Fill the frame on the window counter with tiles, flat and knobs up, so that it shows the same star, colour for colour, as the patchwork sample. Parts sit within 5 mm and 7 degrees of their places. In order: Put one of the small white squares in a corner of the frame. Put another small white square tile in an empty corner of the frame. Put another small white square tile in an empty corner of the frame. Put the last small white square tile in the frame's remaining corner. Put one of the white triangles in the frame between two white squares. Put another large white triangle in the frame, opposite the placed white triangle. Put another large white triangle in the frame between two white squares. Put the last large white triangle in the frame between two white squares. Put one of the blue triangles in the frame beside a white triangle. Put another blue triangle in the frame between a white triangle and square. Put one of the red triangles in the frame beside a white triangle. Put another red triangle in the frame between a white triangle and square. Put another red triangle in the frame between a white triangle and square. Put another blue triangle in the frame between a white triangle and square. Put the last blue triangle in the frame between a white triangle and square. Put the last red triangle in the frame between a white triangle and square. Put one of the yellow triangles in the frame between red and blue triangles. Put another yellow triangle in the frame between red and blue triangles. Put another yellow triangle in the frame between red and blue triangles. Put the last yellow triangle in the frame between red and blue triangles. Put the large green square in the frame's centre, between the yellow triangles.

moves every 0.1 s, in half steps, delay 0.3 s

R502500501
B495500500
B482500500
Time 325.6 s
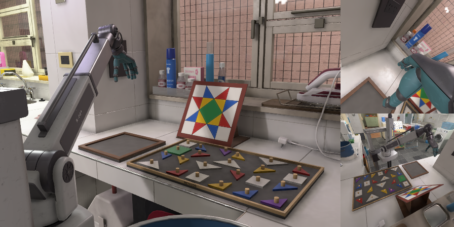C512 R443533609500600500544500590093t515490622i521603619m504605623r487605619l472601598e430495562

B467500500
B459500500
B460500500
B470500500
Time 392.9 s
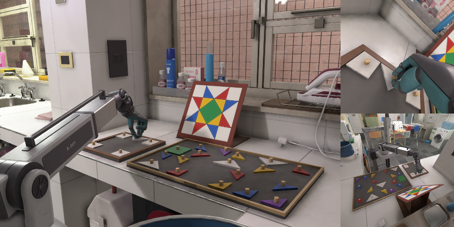C512 R457600598500600503567498574006t515539621i524562623m507558622r491530570l482531563e434554550

Rt500499500r500500501l500500501
Ri500502500m500502500r500500501l500500501
Rt500499500i500502500r500500501
Rt500497500i500504500m500503500r500500499
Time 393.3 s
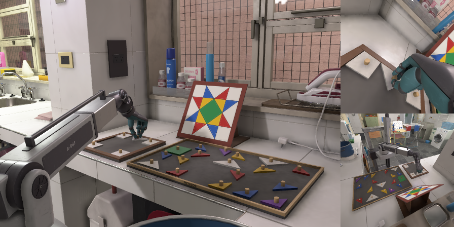C512 R457600598500600503567498574008t515538621i524563623m507559622r491530570l482531562e434554550

Rt500497500i500503500m500503500r500500499
Rt500495500i500501500m500503500r500500502l500501502
Rt500496500m500503500r500501503
Rt500496500i500499500r500501503l501501502
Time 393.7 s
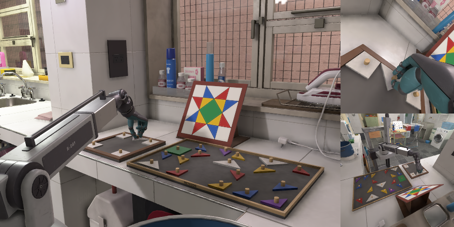C512 R457600598500600503567498574014t515535622i524566623m507562622r492530571l482531563e434554550

Ri500499500r500501505l501501505
Rr500501503l500501502
Rr500501503l500501502
Rr500500501l500500503
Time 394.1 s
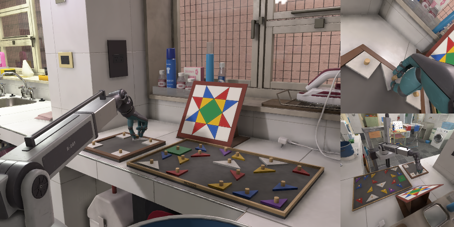C512 R457600598500600503567498574019t515531622i524566623m507565622r492531575l482532566e434554550

R502498501t500499500i500501500m500501500
R502486501
R503472499
R504466495
R504468489500496500500
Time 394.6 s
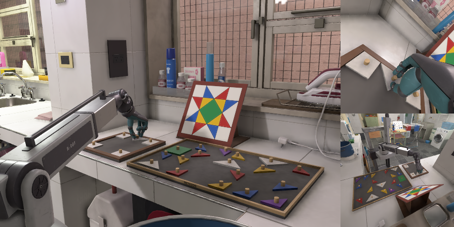C512 R457599598500600503567498574021t515530622i524566623m507566622r492531578l482532570e434553550

R509476471500486500500
R514486454501478498500
R520494435500472500500
R524498424498466499500
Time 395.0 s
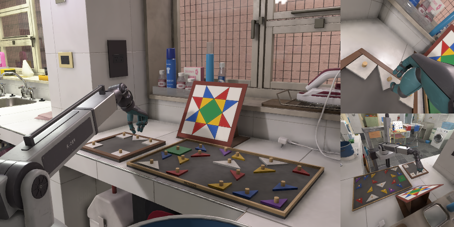C512 R457592595500600503563498578021t515529622i524566623m507566622r492531578l482532570e436547546

R526500418498464499500
R526500418498464499500
R526500418498464499500
R526500418497462501500
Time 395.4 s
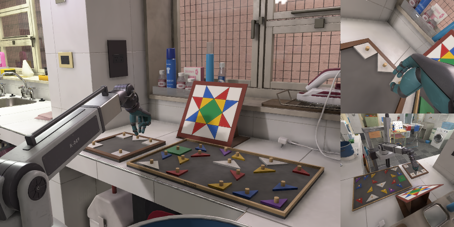C512 R462591579500600503542498591022t515529622i524566623m507566622r492531578l482532570e444547529

R526500418497462501500
R526500418498464499500
R526502416497464501500
R526502418497464501500
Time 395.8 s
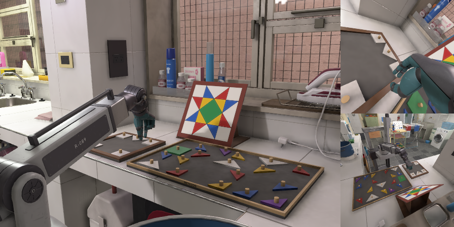C512 R467591560500600502514498599022t515529622i524566623m507566622r492531578l482532570e454547511

R526500418497462501500
R526502418496462501500
R526506418496464501500
R522510429497468501500
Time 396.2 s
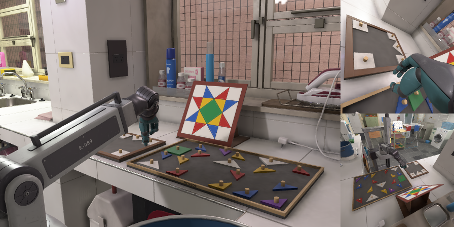C512 R472591541500600502486498599022t515529622i524566623m507566622r492531578l482532570e464548496

R513508460497482501500
R505502489
hold
hold
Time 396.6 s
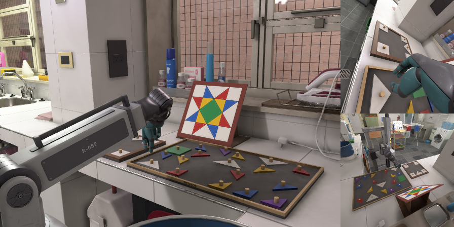C512 R476592527500600502465498594022t515529622i524566623m507566622r492531578l482532570e471549486

hold
hold
R499502502
hold
hold
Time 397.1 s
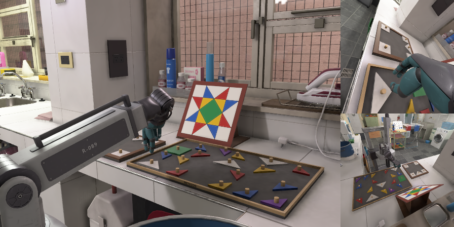C512 R476592527500600501465499594022t515529622i524566623m507566622r492531578l482532570e472549486

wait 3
R501502503e499500502
Re499498502
Re499498502
Re499496497
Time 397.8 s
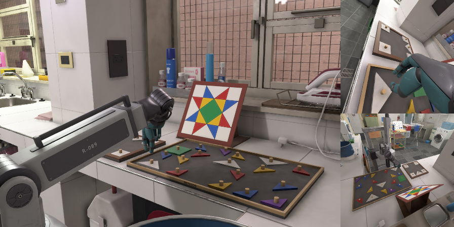C512 R476593527500600501465499594022t515529622i524566623m507566622r492531578l482532570e472549487

Re498496499
Re498494499
Re498494499
R502502501e498494499
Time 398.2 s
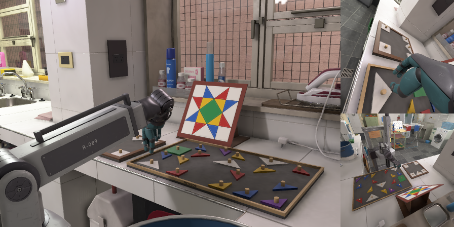C512 R476593527500600501465499594022t515529622i524566623m507566622r492531578l482532570e472548487

Re498494499
Re498492499
Re498492499
Re498492499
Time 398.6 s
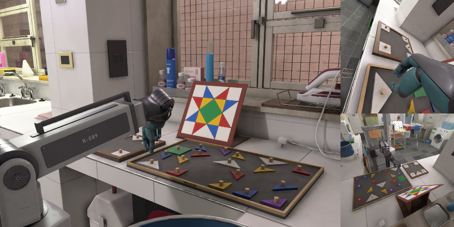C512 R476593527500600500465499594022t515529622i524566623m507566622r492531578l482532570e471546486

Re500492500
Re500492500
Re500490500
Re499490502
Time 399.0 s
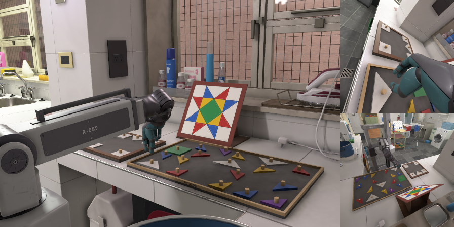C512 R476593527500600501465499594022t515529622i524566623m507566622r492531578l482532570e471545486

Re499490502
Re499490502
Re499492502
Re500494500
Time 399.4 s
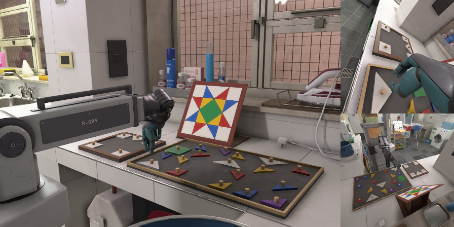C512 R476593527500600500465499594022t515529622i524566623m507566622r492531578l482532570e471543486

R501498503e499494502
Re499492502
hold
hold
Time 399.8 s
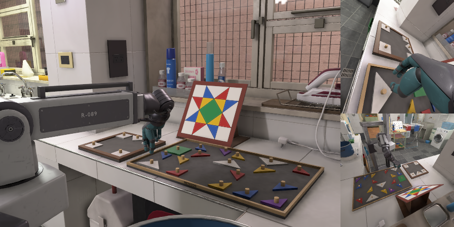C512 R476593527500600501465499594022t515529622i524566623m507566622r492531578l482532570e471541486

Re500498500
hold
hold
hold
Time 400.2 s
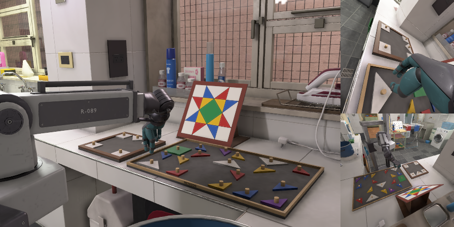C512 R476593527500600500465499594022t515529622i524566623m507566622r492531578l482532570e471541486

R503502490500492500500
R507506479500482500500
R511512470498476499500
R513514466498474499500
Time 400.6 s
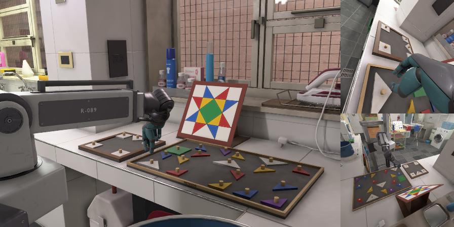C512 R476593527500600501464499593022t515529622i524566623m507566622r492531578l482532570e472541486

R511510472500480500500
R508506482498486499500
hold
hold
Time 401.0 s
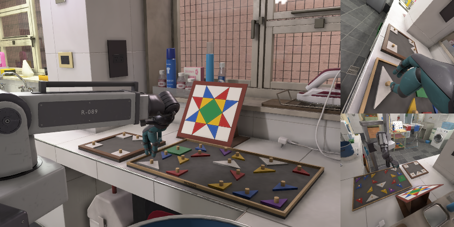C512 R478595520500600501448500585022t515529622i524566623m507566622r492531578l482532570e477543483

R499500502499500502500
hold
R502502501
R501510503
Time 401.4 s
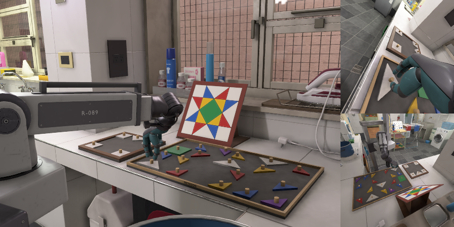C512 R478596518500600500444500583022t515529622i524566623m507566622r492531578l482532570e478543483

R499520502t500501500
R499520502t500504500i500497500m500496500
R501514503
R501508503t500504500i500496500m500496500
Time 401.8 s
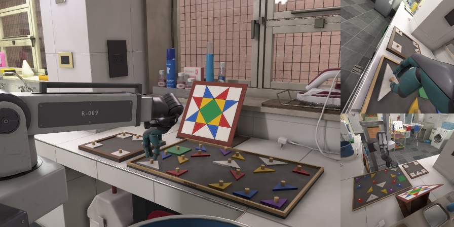C512 R478597518500600500444500583022t515529622i524566623m507566622r492531578l482532570e478545483

Rt500503501i500496500m500496501
Rt500503500i500496499m500496500
Rt500504500i500496499m500495500
Rt500505500i500498500m500495500
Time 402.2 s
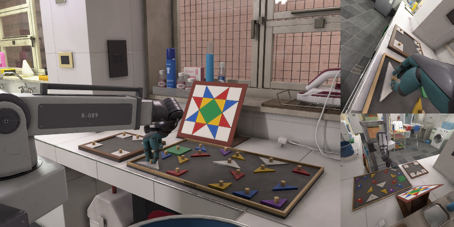C512 R478600519500600500444500583013t515534622i524563623m507561622r492531578l482532570e478546483

Rt500499500i499500500m500495500
Rt501503498i499503500m499499499
Rt501506497i499502500m499499498r500499496l501499497
Rt501507498i500499500m500499499l501499496
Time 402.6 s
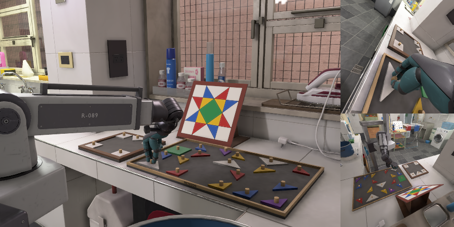C512 R478600519500600500444500583007t515536623i524559622m507557623r492531578l482532570e478546483

Rt500504500m500498500r500499496
R502498501i500496499m500498500r500499496l501500497
R502484501r500499496
R499468502l501500498
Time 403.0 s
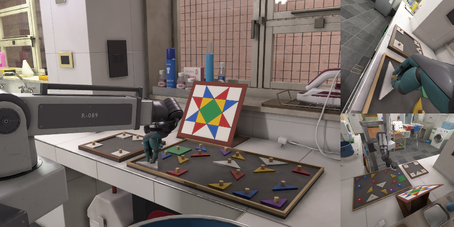C512 R478600519500600500444500583005t516539621i524562623m506555622r492530575l482531567e478546483

R497462503r500500497
R493462508
R479472519
R467484532
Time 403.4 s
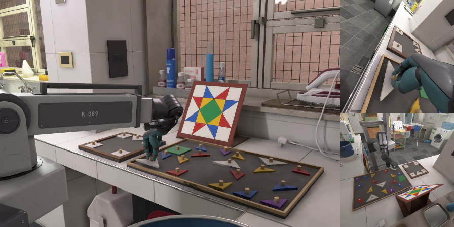C512 R478595519500600500444500583005t515538622i524561622m506554622r492529572l483531564e477542483

R453494544500498500500
R439498554
R430500562
R427500565502498501500t501505498i499496499m500498499
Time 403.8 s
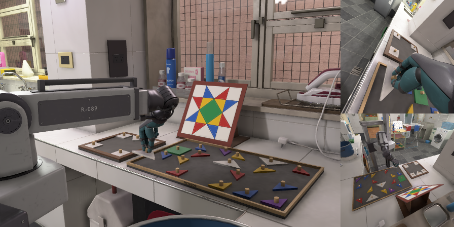C512 R472590524500600500444500583005t515538622i524561622m506554622r492530571l483531563e471538488

R425500567r500500498l501500500
R422500568
R422500568501498503500m500499500
R425500565
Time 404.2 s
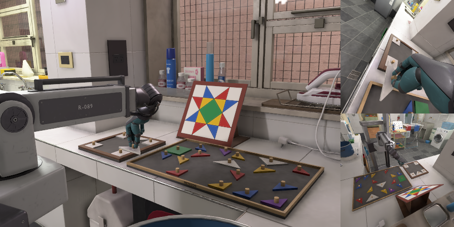C512 R457590537501600499443501582004t515538622i524561622m506554622r492530571l483531563e458538500

R431504560
R436508556502498501500
R448512545
R462516534
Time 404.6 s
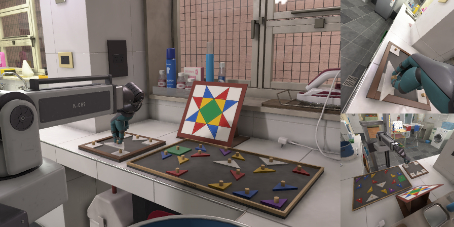C512 R439590552500600499442501581004t515539622i524561622m506553622r492530570l483531563e445538512

R476514524
R484510516
R493504508
hold
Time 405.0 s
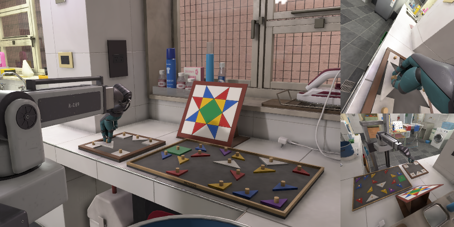C512 R429593561500600499441501581004t515539622i524561622m506553622r492530570l483531563e438541519

hold
hold
hold
R504508501499508497500
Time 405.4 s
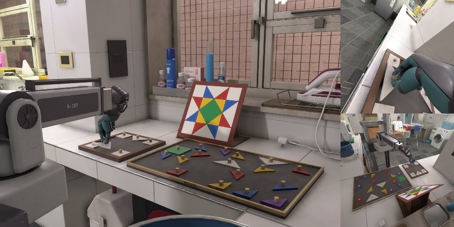C512 R427594562500600500441500581004t515539622i524561622m506553622r492530570l483531563e437541520

R503516503499516497500
R501516503499512497500
R502516501
R502514501
R502512501
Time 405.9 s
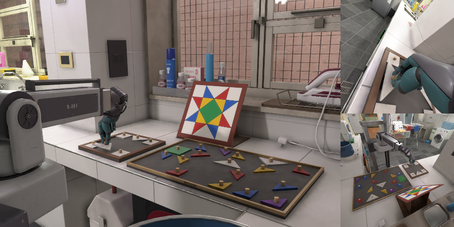C512 R427596563501600499447501585004t515539622i524561622m506553622r492530570l483531563e435543519

R500510500
R501506498
R501504498
Rt500503499i500497499
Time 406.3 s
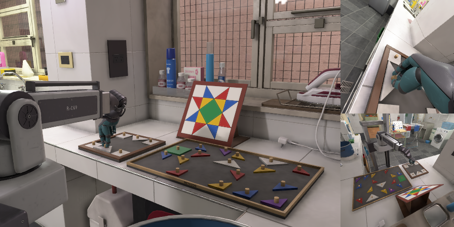C512 R427599563502600499448502585004t515539622i524561622m506553622r492530570l483531563e435545519

Rt500501500i500499500r500500499
Rt500499500i500501500m500501500r500500501l500500501
Rr499500500l499500500
Rt500499500i500501500m500502500r500500499l501500500
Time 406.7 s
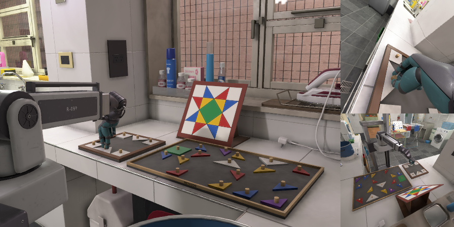C512 R427600562502600499448502585004t515538622i524561622m506553622r492530570l483531563e435546519

Rt500499500i500501500m500502500r500500499l501500500
Rt500497500i500503500m500504500
Rt500493500i500506500m500507500r500500502l500500502
Rm500508500r499501503l500501504
Rr499500504l500501504
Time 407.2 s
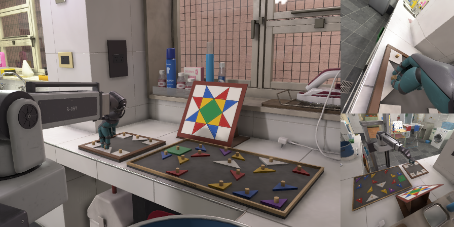C512 R427600562502600499448502585008t515537622i524563623m506556622r492530570l483531563e435546519

Ri500500501r499501503l500502504
Ri500499500r500501503l500501502
Ri500498500m500501501r500501503l500501502
Ri500498500l500500502
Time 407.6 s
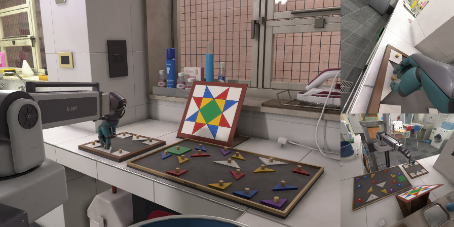C512 R427600562502600499447502585021t515530622i524569623m506564622r492530575l482531566e435546519

Ri500498500l500500503
R502498501t500499500i500499500m500501500
R502486501
R503474499
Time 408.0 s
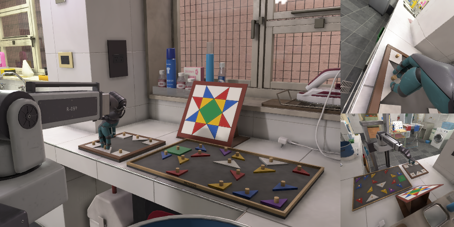C512 R427600562502600499448502585021t515530622i524567623m506565623r491531578l482532569e435546519

R507468498500502500500
R513468498500506500500
R529476494500514500500
R547486490502522501500
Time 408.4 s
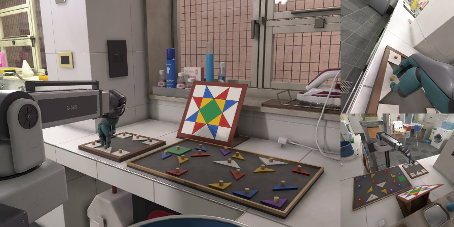C512 R427596562502600499448502585022t514529622i524566623m506566623r491531578l482532570e435542518

R564494484502528501500
R575498482500534500500
R578500478500536500500
R578500478500538500500
